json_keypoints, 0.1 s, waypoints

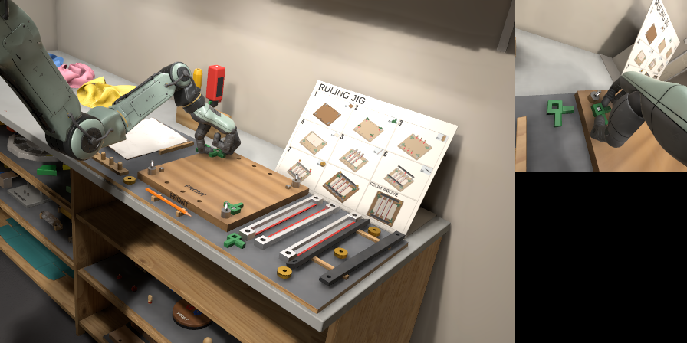R 729 6 791, 3 -3 -100, 71 -70 4, 12, tips 22 34 129, 23 76 131, 8 54 75, -13 52 68. Base. Camera -309 -937 1406, 72 55 -42, 64 -76 12
{"arm": {"points": [725.6, 9.9, 911.4, 717.7, 17.2, 790.8, 740.0, -5.0, 792.1], "thumb": [22.1, 34.3, 129.2], "index": [23.4, 75.8, 131.4], "middle": [8.1, 54.0, 75.4], "ring": [-13.3, 51.5, 68.0]}, "base": [0.0, 0.0, 0.000]}

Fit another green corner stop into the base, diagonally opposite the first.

{"arm": {"points": [725.6, 9.9, 941.4, 715.2, 19.7, 820.7, 742.5, -7.5, 822.3], "thumb": [22.5, 28.4, 129.1], "index": [22.4, 82.5, 131.2], "middle": [8.1, 53.5, 76.2], "ring": [-13.3, 50.9, 68.2]}, "base": [0.0, 0.0, -0.001]}
